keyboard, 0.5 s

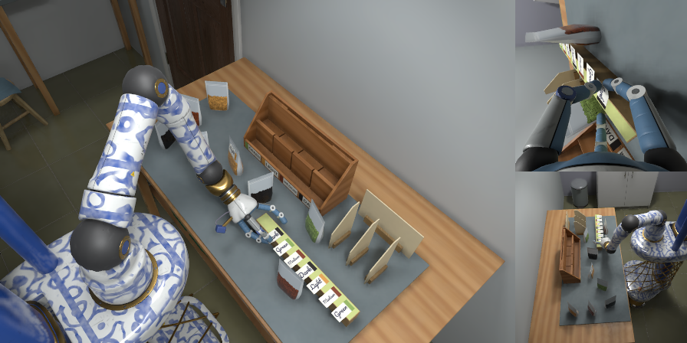R 26 1008 542, 65 55 -53, -5 72 69, 44, tips 0 -8 146, 10 6 147, -61 35 146. Base. Camera 1078, 0 79 61, 100 0 0

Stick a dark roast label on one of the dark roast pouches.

> r14 x6 index -9 -5 -3
